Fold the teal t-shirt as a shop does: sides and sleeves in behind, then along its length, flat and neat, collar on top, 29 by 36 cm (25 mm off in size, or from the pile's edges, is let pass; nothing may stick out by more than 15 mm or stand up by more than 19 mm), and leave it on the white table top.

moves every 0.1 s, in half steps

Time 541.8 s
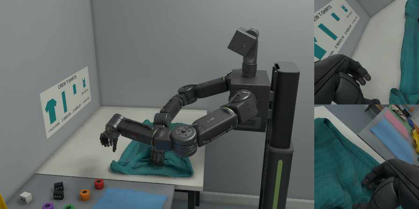C520 R504690569501600505475505403034t512516605i518562605m503563606r489563602l477565592e544634654 L448664561493599513546515412035t512485604i517437605m503437605r489436602l477435591e525627500

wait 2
Rt500504500i500497500m500497500r500498500l500498500
Rt500506500i500494500m500494500r500496500l500495500
Rr500496500
Rt500505500i500494500m500494500r500496500l500495500
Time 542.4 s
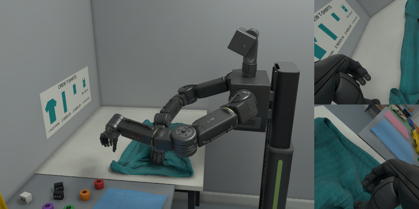C520 R504690569501600505475505403024t512521605i517558606m503558606r490560602l477561592e544634654 L448664561493599513546515412035t512485604i517437605m503437605r489436602l477435591e525627500

Rt500505500i500494500m500494500r500496500l500495500
Ri500494500m500494500r500496500l500495500
Rt500504500i500494500m500494500r500496500l500495500
Rt500505500i500494500m500494500r500496500l500495500
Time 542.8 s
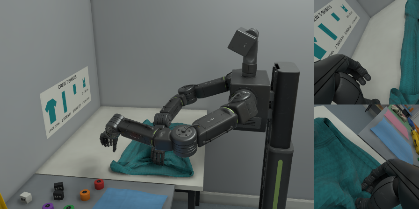C520 R504690569501600505475505403013t513526605i517551606m503551606r490555602l477555592e544634654 L448664561493599513546515412035t512485604i517437605m503437605r489436602l477435591e525627500

Rt500505500i500494500m500494500r500496500l500495500
Rt500505500i500493500m500494500r500496500l500495500
Rt500505499i500493499m500494499r500496500l500494500
Rt500506499i500493498m500494499r500496500l500494500
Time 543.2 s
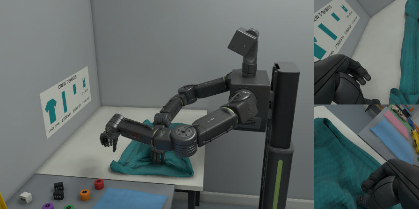C520 R504690569501600505475505403002t513530605i518544606m503544606r490551602l476549592e544634654 L448664561493599513546515412035t512485604i517437605m503437605r489436602l477435591e525627500

Ri500494498m500494499r500496500l500494500
Rt500503499i500498499m500497499r500495500l500493500
Rt501516495i499492497m500495497r500490500
Rt503528487i498485493m501492495
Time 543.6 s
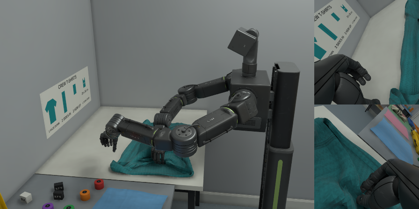C520 R504690569501600505475505403001t513530605i518543606m503543606r489544602l476541592e544634654 L448664561493599513546515412035t512485604i517437605m503437605r489436602l477435591e525627500

Rt505535481i497480491m501489494
hold
hold
Rt504535480i497481490
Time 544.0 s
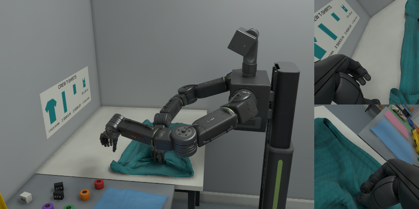C520 R504690569501600505475505403000t514531605i518542605m508544607r489538602l476540592e544634654 L448664561493599513546515412035t512485604i517437605m503437605r489436602l477435591e525627500

hold
hold
Rt504535481
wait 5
R502490500
R500480498498500501500
R499468496
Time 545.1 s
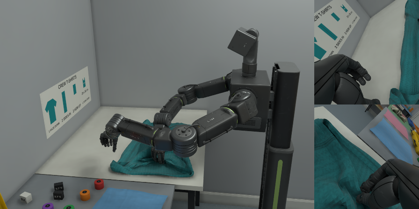C520 R504689569501600505475505403000t514531605i518542606m508544607r490538602l476540592e544633654 L448664561493599513546515412035t512485604i517437605m503437605r489436602l477435591e525627500

R496458491496500501500
R494448484491500502500e493476496
R491442477489500503500
R489440471486500505500
